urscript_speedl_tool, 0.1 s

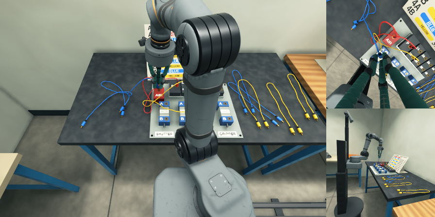R -22 498 476, -6 100 3, 2 -2 100, 16. Base. Head 0 55. Camera 689, 0 82 57, 100 0 0

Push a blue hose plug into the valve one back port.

speedl(in_tool([-0.206, 0.169, -0.025, -0.31, 0.60, -0.43]), a=5)
rq_move(255)
set_base([0.000, 0.000, 0.00])
set_head([0.00, 0.00])
